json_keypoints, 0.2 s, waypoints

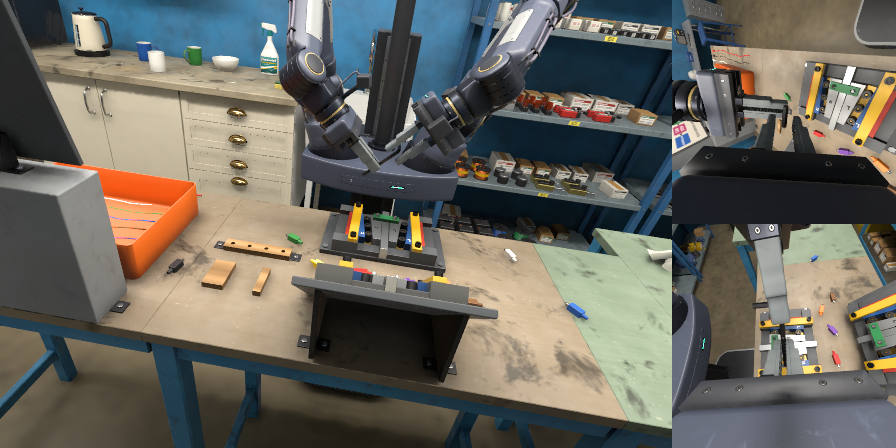R 432 -20 185, -1 71 -71, 100 0 -1, 6. L 432 22 217, 6 -71 -70, -1 71 -71, 24. Base. Camera 1174 -26 487, -85 -6 -52, -14 99 10
{"right": {"points": [433.0, -104.8, 269.8, 419.4, -19.7, 185.3, 445.2, -19.7, 185.1]}, "left": {"points": [425.2, 106.5, 301.9, 432.1, 36.9, 201.9, 432.3, 6.2, 232.8]}, "base": [0.0, 0.0, 0.000]}

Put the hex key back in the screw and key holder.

{"right": {"points": [432.5, -104.8, 269.8, 422.0, -19.7, 185.2, 442.0, -19.7, 185.1]}, "left": {"points": [424.0, 133.3, 321.1, 430.9, 63.8, 221.1, 431.1, 33.1, 252.0]}, "base": [0.0, -0.1, 0.000]}
